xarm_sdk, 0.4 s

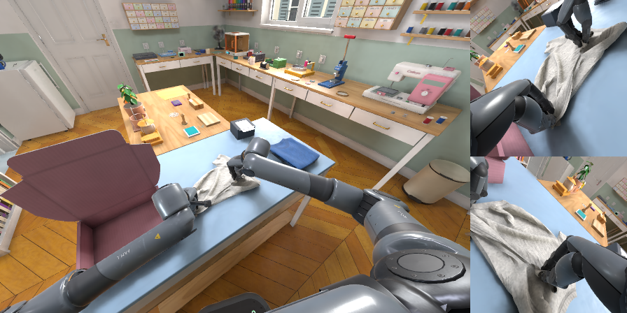R 570 -139 27, -8 -5 -100, 85 52 -10, 0, tips 16 37 124, 24 52 125, 6 54 125, -13 53 121. L 461 56 24, -11 -1 -99, -99 9 11, 0, tips 16 -39 123, 24 -54 125, 6 -54 125, -13 -53 121. Base. Head -14 43. Camera 130 -20 579, 71 -18 -68, -25 -97 0
right.set_servo_cartesian([569.9, -139.0, 26.5, -174.5, -0.1, 121.6])
right.set_gripper_position(0)
right.move_thumb(15.7, 37.4, 124.5)
right.move_index(23.9, 52.0, 125.3)
right.move_middle(5.6, 53.7, 124.9)
right.move_ring(-13.1, 53.0, 121.0)
left.set_servo_cartesian([460.5, 56.4, 23.9, 173.7, -0.9, -95.4])
left.set_gripper_position(0)
left.move_thumb(16.0, -39.1, 123.1)
left.move_index(24.1, -53.6, 124.8)
left.move_middle(5.6, -54.2, 124.6)
left.move_ring(-13.1, -53.4, 120.8)
base.move(0.0, 0.0, 0.0)
head.move(-14.3, 43.0)

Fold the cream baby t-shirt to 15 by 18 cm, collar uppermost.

right.set_servo_cartesian([569.8, -138.9, 26.8, -174.5, -0.1, 121.6])
right.set_gripper_position(159)
right.move_thumb(16.9, 30.2, 123.1)
right.move_index(24.9, 63.7, 124.5)
right.move_middle(5.6, 64.5, 124.5)
right.move_ring(-14.3, 63.4, 121.1)
left.set_servo_cartesian([460.6, 56.3, 23.7, 173.7, -0.9, -95.4])
left.set_gripper_position(156)
left.move_thumb(16.9, -30.2, 123.3)
left.move_index(24.7, -64.1, 124.7)
left.move_middle(5.6, -63.9, 124.4)
left.move_ring(-14.4, -63.9, 120.8)
head.move(-14.2, 42.9)
